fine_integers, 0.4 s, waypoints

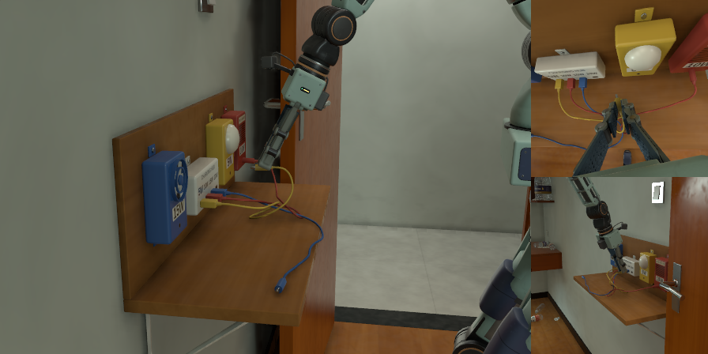R 542 155 123, 41 15 -90, 34 -94 0, 11. Camera 204 1205 368, 30 -92 -25, -95 -31 0
54189,15535,12282,-29375,-5213,-6827,1057

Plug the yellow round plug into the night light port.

58068,12369,9773,-30239,-2181,-7000,0
